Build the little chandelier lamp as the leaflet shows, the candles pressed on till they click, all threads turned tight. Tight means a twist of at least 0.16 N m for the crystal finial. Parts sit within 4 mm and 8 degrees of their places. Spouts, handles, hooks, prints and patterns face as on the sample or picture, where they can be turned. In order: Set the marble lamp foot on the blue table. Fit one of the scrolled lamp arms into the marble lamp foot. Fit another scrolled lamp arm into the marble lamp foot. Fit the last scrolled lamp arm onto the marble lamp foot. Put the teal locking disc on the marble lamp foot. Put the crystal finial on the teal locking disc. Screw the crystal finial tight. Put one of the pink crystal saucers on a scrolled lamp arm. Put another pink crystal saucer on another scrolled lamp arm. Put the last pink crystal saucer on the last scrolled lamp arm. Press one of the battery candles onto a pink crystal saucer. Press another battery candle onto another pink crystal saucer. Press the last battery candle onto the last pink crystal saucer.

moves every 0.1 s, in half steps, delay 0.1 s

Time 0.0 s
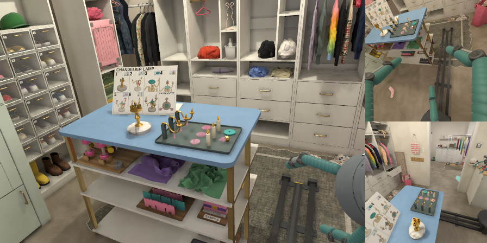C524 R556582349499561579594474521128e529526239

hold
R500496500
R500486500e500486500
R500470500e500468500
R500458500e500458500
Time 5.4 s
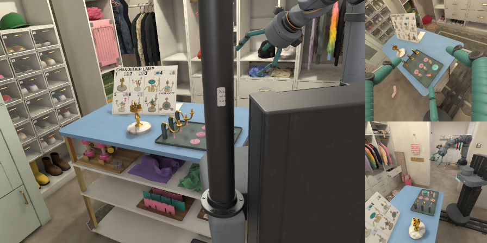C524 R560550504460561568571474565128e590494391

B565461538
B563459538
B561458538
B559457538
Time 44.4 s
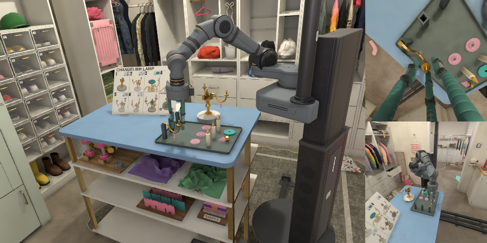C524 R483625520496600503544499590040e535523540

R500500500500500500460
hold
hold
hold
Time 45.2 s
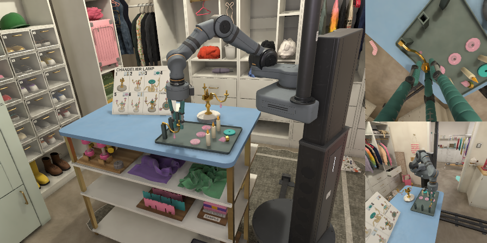C524 R483625520496600503544499590024e535523540

R501498498
R501494498
R501486498
R503472499
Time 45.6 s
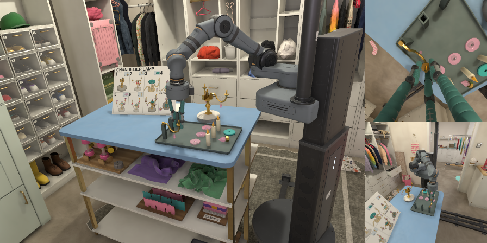C524 R483624520496600503544499590024e535523540

R503458502499504502500
R505448515494516510500
R509446531490532520500
R512456538482544524500
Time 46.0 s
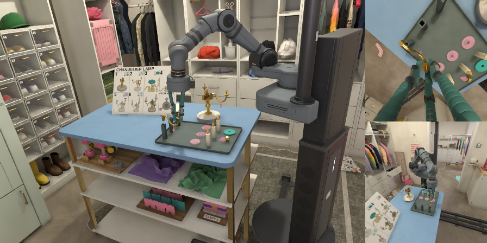C524 R484615522490600501551504586024e539518542

R512468538477552526500
R510476537474558524500
R509478539472560523500
R511480540472560515500
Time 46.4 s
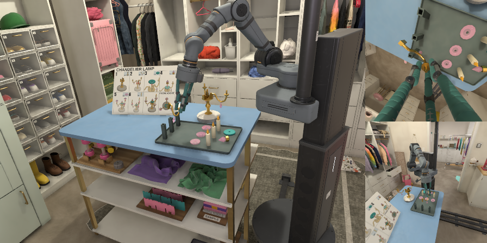C524 R486608530470595492577529556024e555510554

R513482543471562508500e548490537
R514484546472562499500e538496533
R515486547473562495500
R514486546474562493500
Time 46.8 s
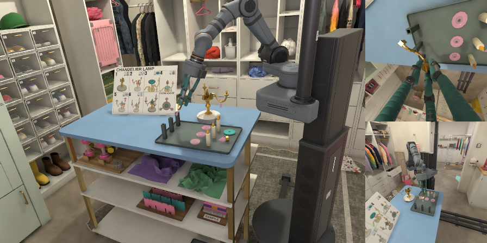C524 R489604540461592489591539509024e566507562

R514486546475562491500
R517488548477562484500
R517492548481562477500
R515492544487560471500
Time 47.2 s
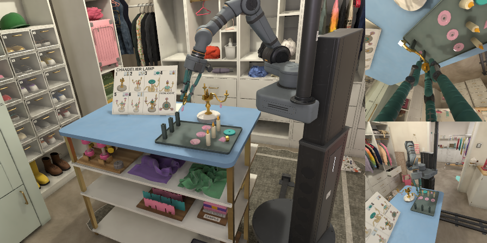C524 R493602550466593490587528460024e570505567

R516494543493558465500
R518494547500554462500
R521494550503552462500
R519500549505538470500
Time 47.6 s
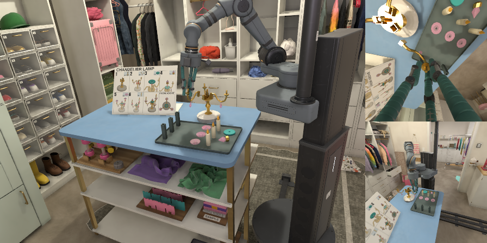C524 R496600560488599496566505425024e562506568

R518506544505522480500
R512504526504510490500
hold
R500500500
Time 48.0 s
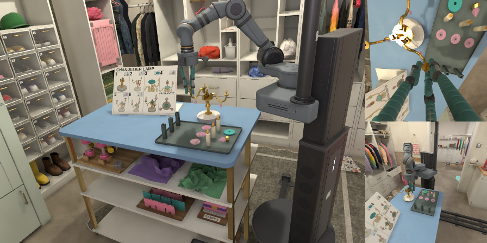C524 R499600567500600499554499416024e556509570

hold
hold
hold
R502506501
R502512501
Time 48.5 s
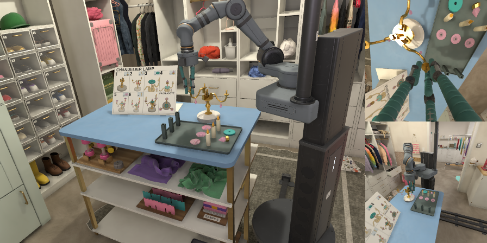C524 R499600567500600500554500416024e556509570

R502516501
R502514501
R502514501
R500514500
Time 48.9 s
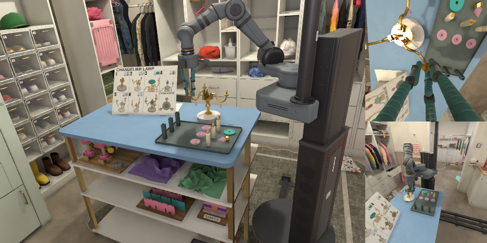C524 R499603567500600500554500416024e555509570

R500516500
R500518500
R501518498
R501518498
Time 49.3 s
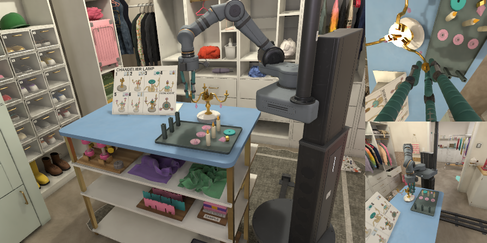C524 R499607568500600500554500416024e554511570

R500512500
hold
hold
R500500500499500502540
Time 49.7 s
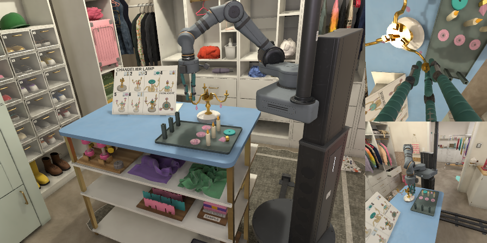C524 R500609567501600500554500416024e553511570

R500500500499500502540
R500502500500500500540
R500500500500500500540
R498500499500500500534
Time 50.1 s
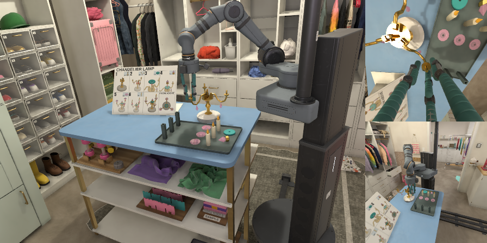C524 R500610567500600500554500416036e554511570

hold
hold
hold
R500498500
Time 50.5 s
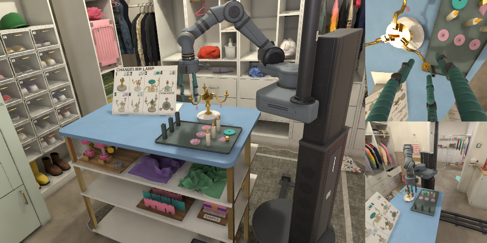C524 R499610567500600500554500416070e553511570

R500492500
R500484500
R503462499
R509444494498498503500
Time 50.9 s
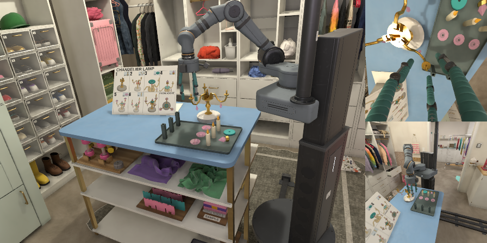C524 R499608567500600500554500416070e554511570

R526450474497486512500
R546470456495474523500
R552488450496462533500
R551498452498454537500
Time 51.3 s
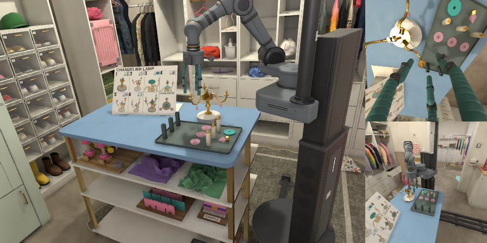C524 R504599562491600497562504422070e567504569

R548506452503448537500
R548510452507444537500
R553514448513440529500
R557518446519438519500
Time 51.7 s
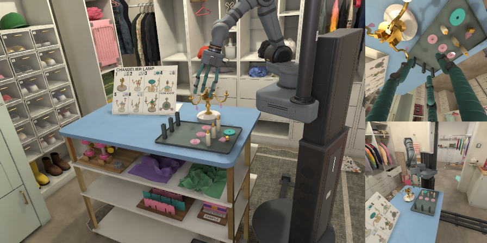C524 R515599552465593491583526450070e589498570

R557526446523438512500
R557534446526438507500
R558542449526438500500
R553548453526440495500
